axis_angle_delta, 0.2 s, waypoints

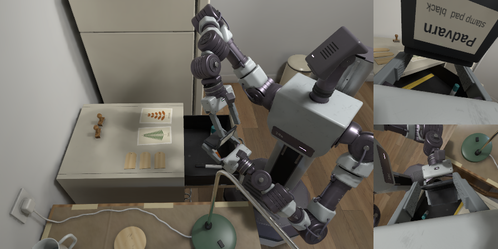R 369 -159 1019, 2 56 -83, 100 -3 0, 72. L 369 -216 909, -3 -99 13, -100 3 0, 94. Camera 865 112 1664, -48 -45 -75, -69 72 0

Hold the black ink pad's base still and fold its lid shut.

right position: 0.1 2.1 -2.0; rotation: 0.97 -0.23 0.10 0.2
left position: 0.0 -0.1 0.0; gripper: 8.4
